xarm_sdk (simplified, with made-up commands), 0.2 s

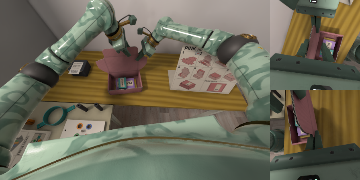R 564 -88 965, 1 59 -81, 100 -2 -1, 2. L 543 -30 1046, 25 -38 -89, -96 1 -27, 40. Base. Head -8 62. Camera 123 -9 1377, 47 -7 -88, -14 -99 0
right.set_servo_cartesian([564.4, -88.4, 965.2, -179.6, -36.1, 88.7])
right.set_gripper_position(18)
left.set_servo_cartesian([542.6, -30.3, 1046.3, -163.0, -21.3, -96.9])
left.set_gripper_position(309)
base.move(0.0, 0.0, 0.0)
head.move(-8.1, 61.9)

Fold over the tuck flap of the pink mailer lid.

right.set_servo_cartesian([564.4, -88.5, 965.1, -179.4, -36.1, 88.6])
right.set_gripper_position(0)
left.set_servo_cartesian([520.1, -31.0, 1039.6, -163.1, -21.3, -97.0])
left.set_gripper_position(307)
base.move(0.0, -0.1, 0.0)
